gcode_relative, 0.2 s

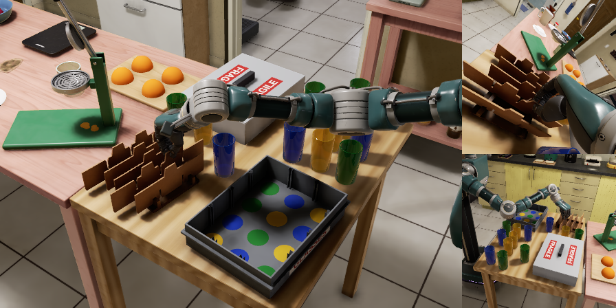R 713 -3 84, 9 -1 -100, 97 -21 9, 0, tips 15 40 124, 23 53 124, 4 52 125, -10 40 62, -20 38 54. Camera 130 726 832, 39 -67 -63, -87 -50 0

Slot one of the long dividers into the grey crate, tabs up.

G91 G1 X0.1 Y-0.8 Z10.9
